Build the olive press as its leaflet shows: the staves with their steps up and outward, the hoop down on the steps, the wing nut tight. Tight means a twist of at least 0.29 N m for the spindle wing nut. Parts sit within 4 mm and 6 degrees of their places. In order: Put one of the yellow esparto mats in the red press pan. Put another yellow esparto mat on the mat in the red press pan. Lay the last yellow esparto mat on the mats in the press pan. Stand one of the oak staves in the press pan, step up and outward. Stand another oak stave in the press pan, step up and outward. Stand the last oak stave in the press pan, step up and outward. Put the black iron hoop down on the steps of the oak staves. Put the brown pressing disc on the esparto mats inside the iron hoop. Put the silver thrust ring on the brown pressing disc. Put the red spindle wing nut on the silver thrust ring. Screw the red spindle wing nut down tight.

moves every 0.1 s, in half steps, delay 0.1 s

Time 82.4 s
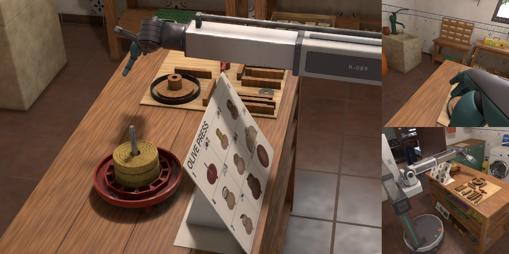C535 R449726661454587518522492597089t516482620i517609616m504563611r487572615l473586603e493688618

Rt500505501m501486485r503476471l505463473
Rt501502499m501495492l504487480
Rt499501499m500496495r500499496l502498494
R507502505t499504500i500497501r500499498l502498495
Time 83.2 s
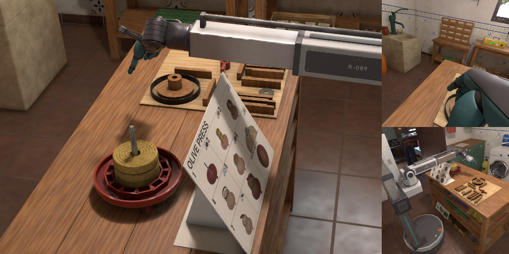C535 R455728665454587518522492597053t515498622i516596621m506536587r491532579l482532571e501690622

R599528560496498493500t499511500
R605530563495498491500t499510500i499495501
R608532564497498490500t500508500i500494501
R611532565497496490500t500506500i499491501
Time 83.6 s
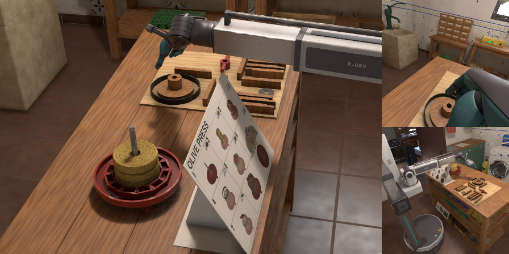C535 R476734677458590515520493598037t515511622i515588622m506537587r491532579l482532571e520694634

R611532565495496491500t500505500i500490500
R609534566495498491500t500504500i500489500
R609534566497498490500t500505500i500491500
R609532566496498489500t500505500i500491500
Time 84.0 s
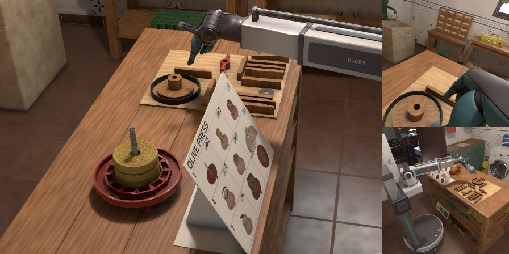C535 R500741691463592511517495598024t515517622i515575623m506537587r491532579l482532571e541699646

R608532564496498489500t500506500i500490500
R608532564497498490500t500506500i500494500
R608532564497498490500t500508500i500496500
R610532563497498490500t500504500
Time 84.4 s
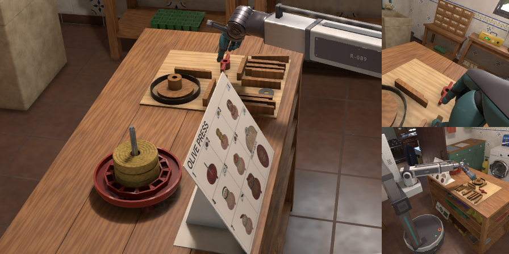C535 R523748705469595508514496599012t515524622i515566623m506537587r491532579l482532571e559703658

R608534564496498489500t500505500
R608534564496498489500t500503499i500497500r500500499
R608532564497498490500t501511497i502488498m500499498r500499497l501500498
R608532564497498490500t500502500i500501500m501500500r500500499l501500500
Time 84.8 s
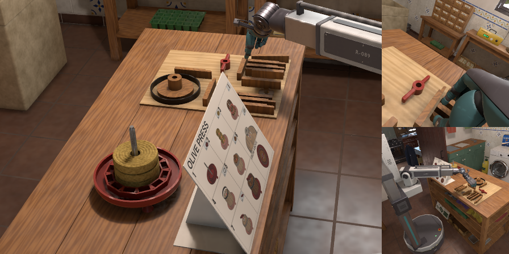C535 R547756718476597504512498599005t515529622i516563622m506537587r491532578l482532571e577707670

R608532564497498490500i500503501m500500501
R599530560498500492500i499506501r500500501
R587528551499500494500
R567522539
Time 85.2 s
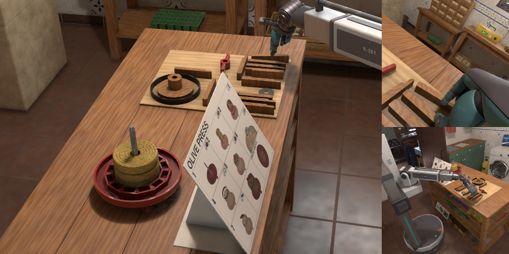C535 R569762731481598502511500599004t515531622i516563622m506536587r491531578l482532571e593712682

R547514527
R527508517
hold
hold
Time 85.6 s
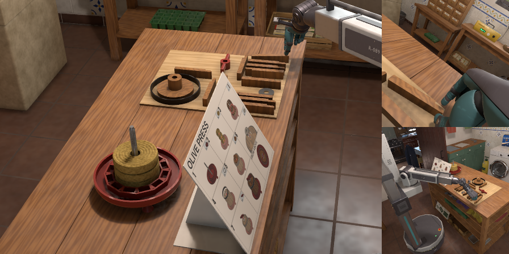C535 R579765737482598502510500599004t515531622i516564622m506536587r491531578l482532571e599713685

hold
R497500499
hold
R496500497
hold
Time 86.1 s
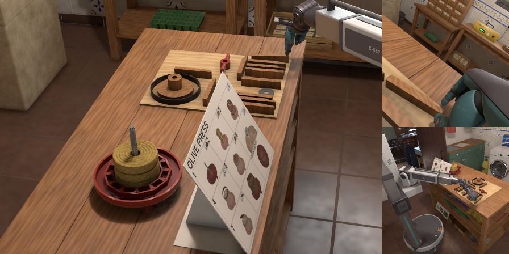C535 R579765737483598502510500599004t515531622i516564622m506536587r491531578l482532571e598713685

hold
hold
R495512507
R492526511
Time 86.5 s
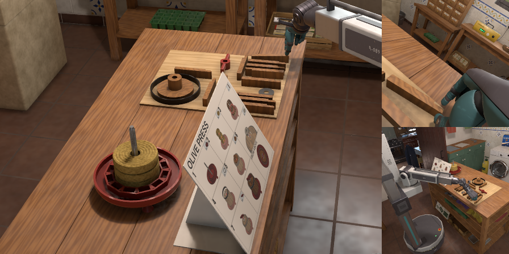C535 R578766737483598502510500599004t515531622i516564622m506536587r491531578l482532571e598714685

R491534509500498500500
R491534505t500503500i500498500
R492532502t500506500i501495499
R494528501t500506500
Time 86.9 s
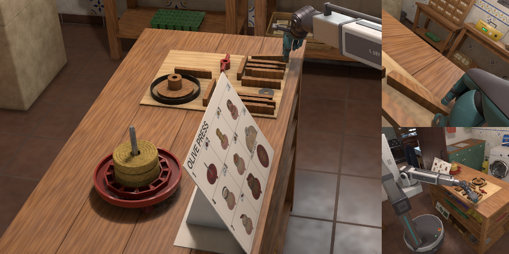C535 R577773738482598502510500600001t515533622i516562622m506536587r491531578l482532571e597720687

Rt500501500i500499500
R497504499t500504498i500497499m500499498r500499497l501500498
Rm500498496r500499496l501499497
Rr500499496l502499496
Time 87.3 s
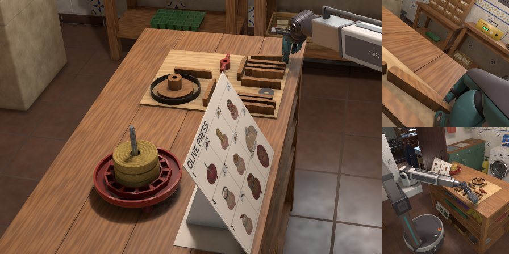C535 R577775738482598502510500600000t515537621i516559621m506535585r492531576l482532569e597722687

Rm501498496r500499496l501500497
Rm501499496r500499496l501500497
Rt500502500r500499496
Rm500500497l501500498
hold
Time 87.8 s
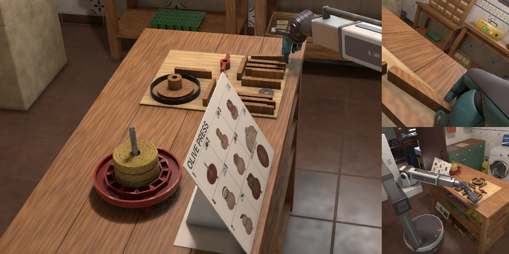C535 R577775738482598502510500600000t515537621i516559621m507534580r492529572l482531564e597722687

Rm500500498r500500498
R497496499t501503499r500500498
R494490501r500500498
R489478501i501497500m500499499r500500497l501500499
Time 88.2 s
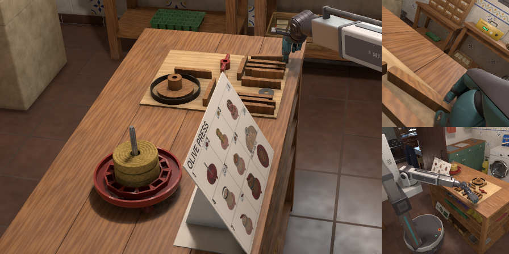C535 R576775738482598502510500600000t515537622i516559621m507534578r492529571l483531563e596721687

R483466502
R476450502i500496499m500499498
R468434504t500505499i500494499
R463422504t500506498
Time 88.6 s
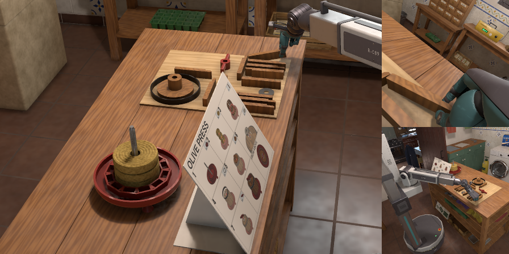C535 R573766739482598502510500600000t515537622i516559622m507533577r492529569l483531562e593713688

R461416503r499500498l501500500
R461418503t501507498i501493498m500500499r499500497l501500499
R463424504t501508497i501493498m500500498
R470438503r500500497l501500499
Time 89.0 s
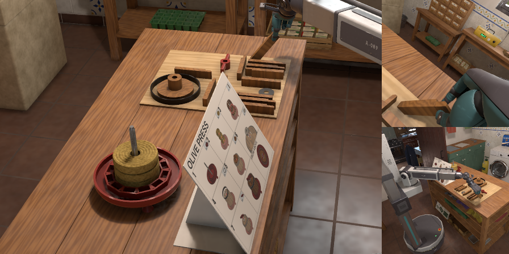C535 R565749739483598502510500600000t515537622i516558621m507533576r492529568l483531561e586698689

R479454503m500500498r500500497
R485472501
hold
hold
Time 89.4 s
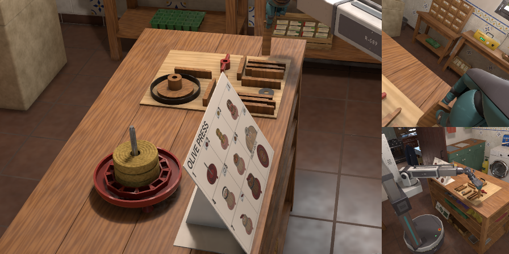C535 R561740740483598502510500600000t515538621i516558621m507533574r492529566l483530560e583693689

hold
R495482496t501509497i501491497m500500498r500500497l501500499
R489464488
R471454463t501510497m500500497l501500498
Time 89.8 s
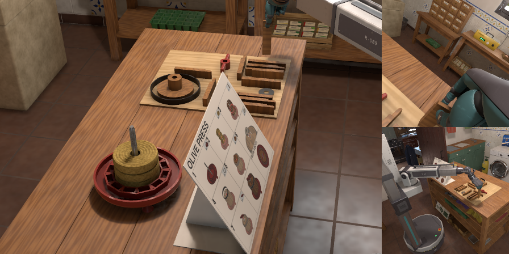C535 R561738739482598502510500600000t515538622i516558621m507533572r492529566l483530559e583689688

R452456437499502498500
R435468415r499500498
R422482399500502500500
R418490392500504500500
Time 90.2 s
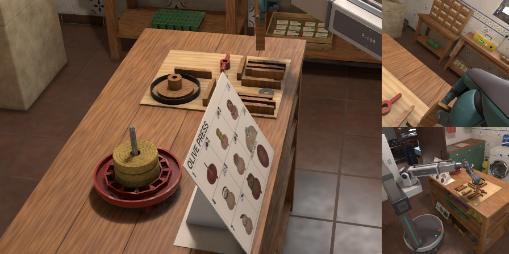C535 R550730725483599502511500599000t515538622i516558621m507533570r492529564l483530557e572684673

R417496390498504501500
R417498390498504501500
R417496390
R418496392500504500500
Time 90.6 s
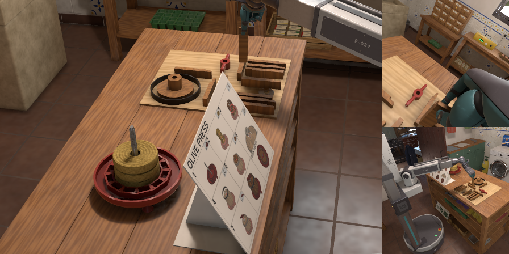C535 R533728701482598503514500599000t515538622i516558621m507533570r492529564l483530557e558683653

R417498393
R416498391498504501500
R417498390
R418496392498504501500
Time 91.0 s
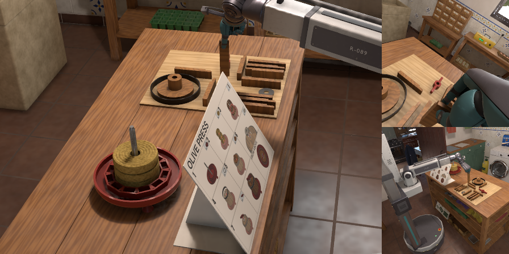C535 R516728678482598504517499599000t515538622i516558621m507533570r492529564l483530557e543683633

R417496393
R417498393498504501500
R417498393
R417496393498502501500
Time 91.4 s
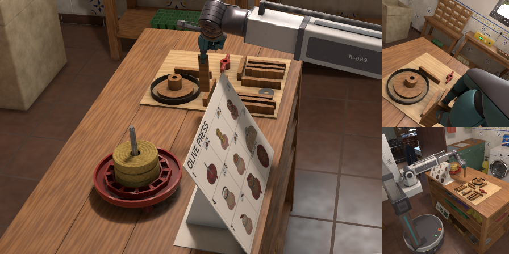C535 R499727655482598505520499598000t515538622i516558621m507533570r492529564l483530557e527682614

R417496393498504501500
R418498392
R418498392500502500500
R418496392498502501500t502510496
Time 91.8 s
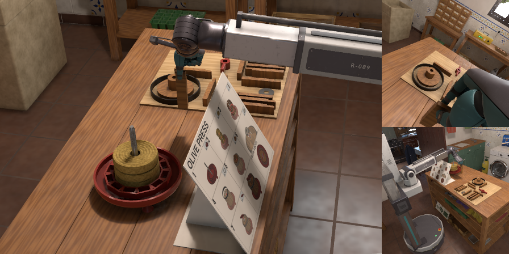C535 R482726631481598505522499597000t515538622i516558621m507533570r492529564l483530557e511681595

R418498395498504501500
R424502402
R434510413
R450518434
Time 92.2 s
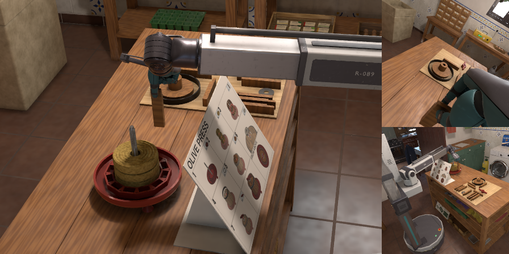C535 R465726609481598506525499597000t515538622i516558621m507533570r492529564l483530557e495681577

R464524456
R480526477
R490524490
R497516499
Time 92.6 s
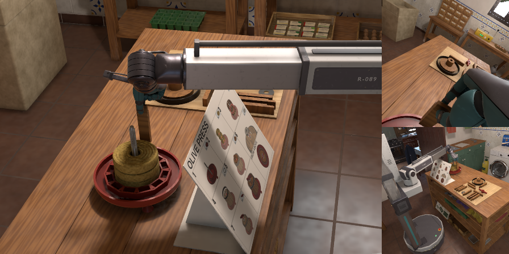C535 R459731600481598506525499597000t515538622i516558621m507533570r492529564l483530557e490686571

hold
hold
hold
hold
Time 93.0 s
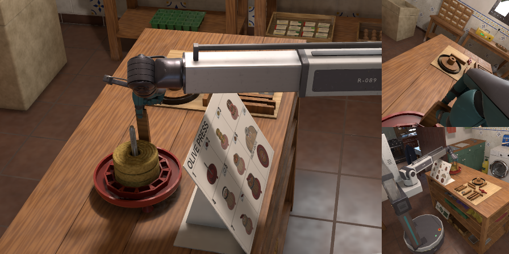C535 R458732600481598505524499597000t515538622i516558621m507533570r492529564l483530557e490686571

hold
R502498504
R503498505
hold
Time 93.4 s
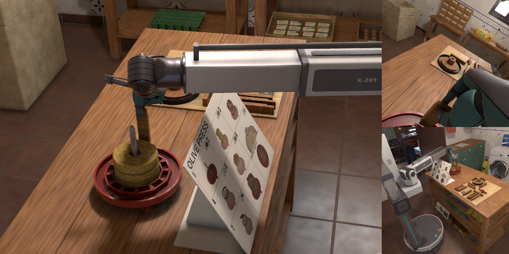C535 R459732600481598505524500597000t515538622i516558621m507533570r492529564l483530557e490686571

hold
hold
R500500500
R498504496497502499500
R499506494
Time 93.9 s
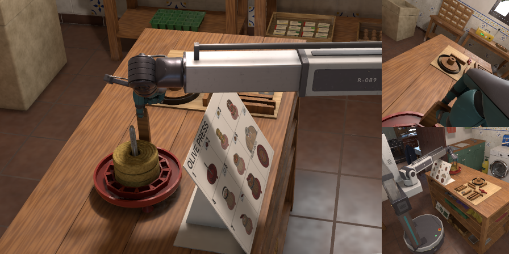C535 R459733600481598505525500597000t515538622i516558621m507533570r492529564l483530557e490686571

R499506494498504501500
R499506494496504502500
R497506495
R497506495497502499500
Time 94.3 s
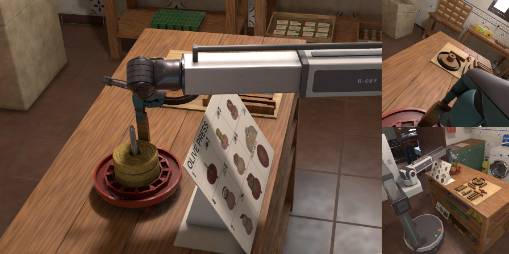C535 R458734598481598503527502596000t515538622i516558621m507533570r492529564l483530557e489687570

R499508494
R498510496498502501500
R500510500
R499510503
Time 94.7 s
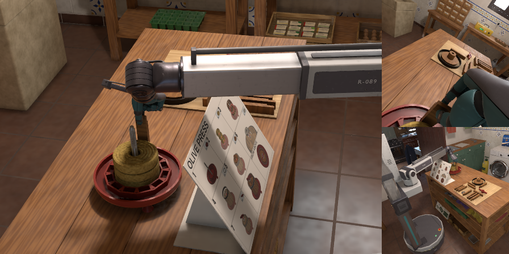C535 R458736597481598503528503596000t515538622i516558621m507533570r492529564l483530557e488689569

R499510503
R499510503
R499512503499500498500
R499512503
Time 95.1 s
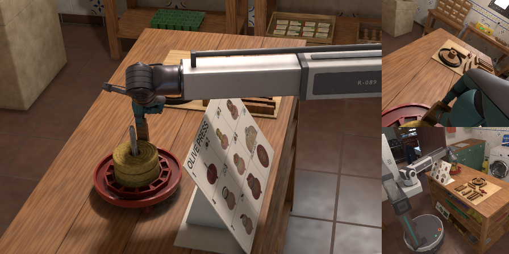C535 R458739597481598503528503596000t515538622i516558621m507533570r492529564l483530557e488691569

R499510503499500498500
R499510503
R499510503499500498500
R499508503
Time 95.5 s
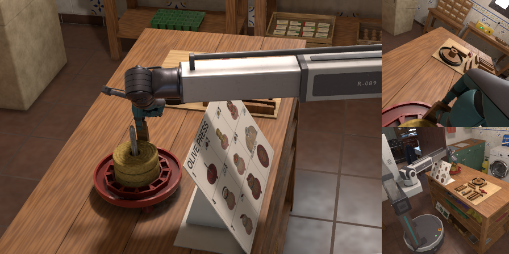C535 R458741597482598502528503596000t515538622i516558621m507533570r492529564l483530557e487693570

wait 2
Rt502506498i501495499
Rt500501500i500499500r500500499l501500500
Rt500499500i500501500r500500499l501500500
Rr499500500l500500501
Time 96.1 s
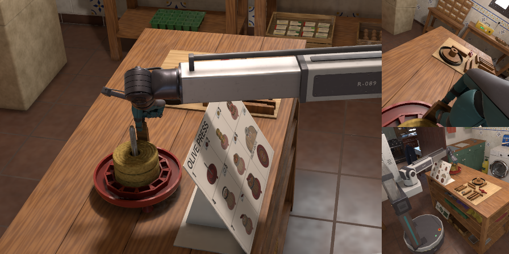C535 R458741597482598502528503596000t515537622i516560622m507533570r492529564l483530557e487693570

Ri500499500r499500500l500500501
Rl501500500
R499500503t500501500l501500500
Rt500498500i500502500
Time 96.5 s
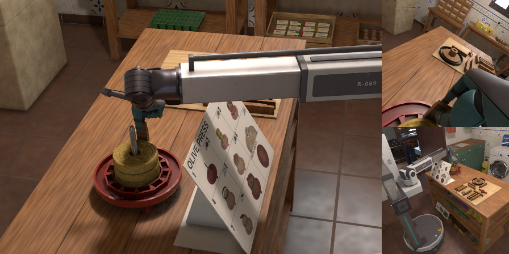C535 R458741597482598502528503596000t515537622i516560622m507533570r492528564l482530557e487693570

Rt500497500i500504500
Rt500496499i500504499
Rt500495500i500505500m500500503r500500503l500500502
Rt500493500i499506501m500501510r500501506l500501508
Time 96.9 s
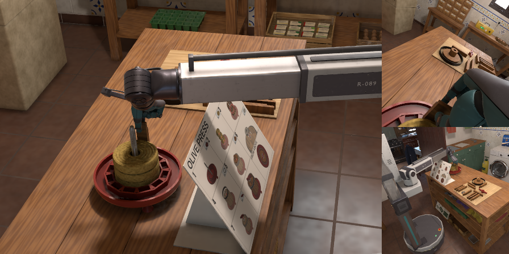C535 R457741597482598502528503596001t515533621i516564621m507533571r492528565l482530557e487693570

Ri499505501m500501507l501501506
Ri499503501m499502510r500502509l500502509
Rm499502507
Ri500499500m499502507r499502506l500501506
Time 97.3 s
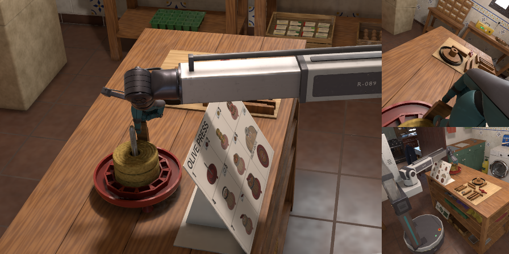C535 R457741597482598502528503596010t515527622i515570623m506535582r492530575l482532567e487693570

Rm500501503
Rm500501502
R499492503l500501501
R499478503
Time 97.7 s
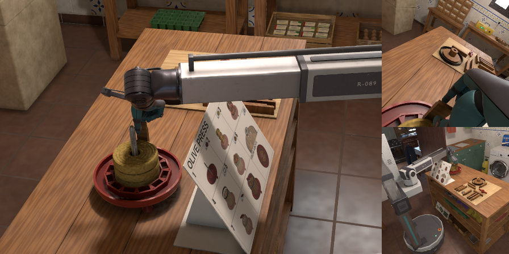C535 R457741597482598502528503596010t515527622i515568623m506536586r491532578l482532570e487693570

R504466511t500502500i500499500m500500501
R513462532t500504500i500497500l501500501
R524472560
R537492589t501500500i500501500
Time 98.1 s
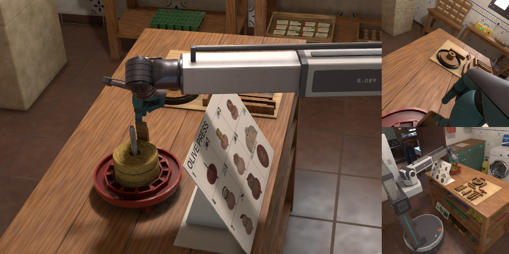C535 R460734603482598502528503596006t515530622i515566623m506536587r491532578l482532570e490687575

R546506609502500499500t501508498i501492499m500500498r500499498l501500499
R550514616t500499500i500499500m500501500r500499500l500500501
R549516619t500504499i501494499m500500499r500500499l501500500
R550516621t499497501i499502500m500500501r501500500l500500501
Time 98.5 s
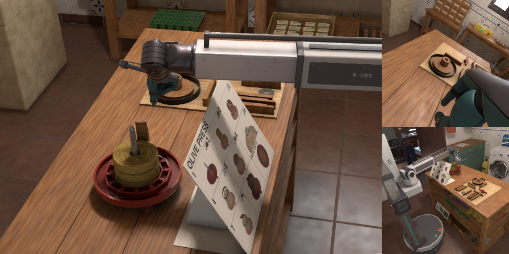C535 R470736627483598502528503596002t515533621i516562622m506536586r491531578l482532570e499689595

R552516620i500502500
R551518618502500499500
R551518618
R549518619r499500500
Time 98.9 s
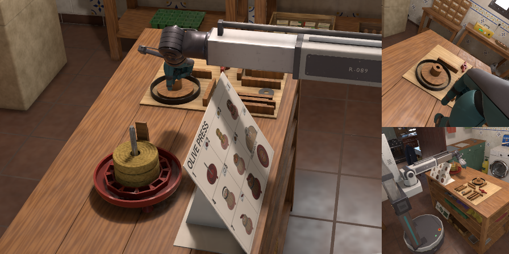C535 R481740652483599502528502596004t515531622i516564622m506536587r492531578l482532570e509692616

R549516619503500501500
R548516617
R550516616
R551518618
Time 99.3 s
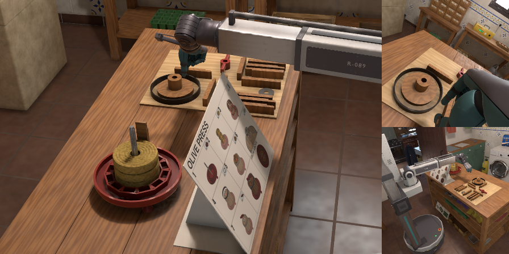C535 R491744677483598503528502596004t515531622i516564622m506536587r491531578l481532570e518695637

R551518618504500498500
R548518617
R546524614
R546538609
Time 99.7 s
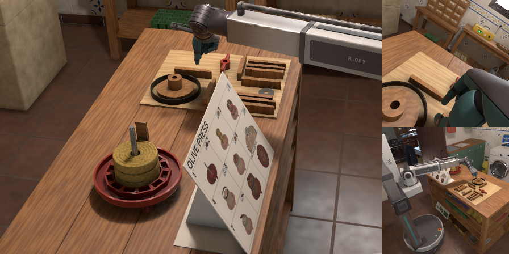C535 R502748702484599504527501596004t515531622i516564622m506536587r491531578l481532570e527699658

R539552593
R526564565
R513564536
R504552516
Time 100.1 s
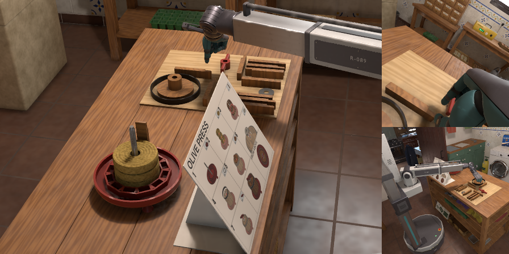C535 R508760717484599504527501596004t515531622i516564622m506536587r491531578l481532570e532710671

R502532504
R500514500
hold
hold
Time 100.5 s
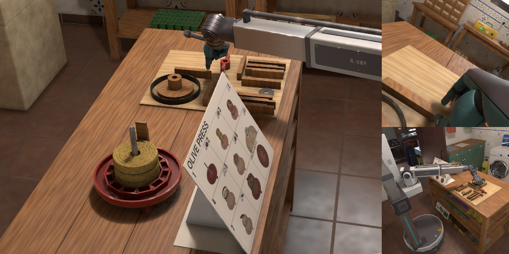C535 R509764717484599504528500596004t515531622i516564622m506536587r491531578l481532570e532713672

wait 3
R497500499
R496500497
hold
hold
